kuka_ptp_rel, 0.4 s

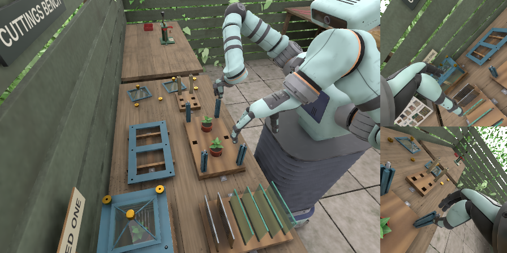R joints 129 55 -110 121 -118 122 -53, 418 -193 163, 1 -2 -100, 4 -100 2, 24, tips 13 21 104, 20 58 105, 6 58 105. L joints 111 84 -58 107 127 -112 86, 497 258 379, 0 0 -100, -100 0 0, 81, tips 13 10 103, 18 -89 104, 3 -90 105. Torso joints 197. Base. Camera 699 526 690, -14 -71 -69, -98 20 -1

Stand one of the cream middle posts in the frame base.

R: PTP_REL {A1 4.57, A2 9.15, A3 -6.55, A4 -5.41, A5 -4.41, A6 0.66, A7 -15.60}
R: GRIP(33.5)
L: PTP_REL {A1 -0.17, A2 -0.13, A3 -0.02, A4 -0.16, A5 -0.18, A6 0.13, A7 -0.14}
